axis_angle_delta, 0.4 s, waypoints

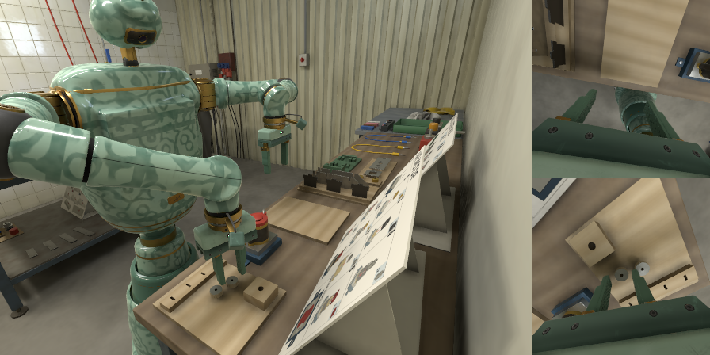R 491 -136 46, 0 0 -100, -35 -94 0, 36. L 381 223 149, 0 0 -100, -5 -100 0, 84. Base. Camera 811 -444 433, -53 76 -38, 83 56 -5

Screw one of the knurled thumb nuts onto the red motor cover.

right position: 0.0 0.0 -1.6; gripper: 3.6
left position: 0.0 -0.1 0.1; rotation: -0.58 -0.81 -0.07 0.4
base: 0.0 0.1 0.0
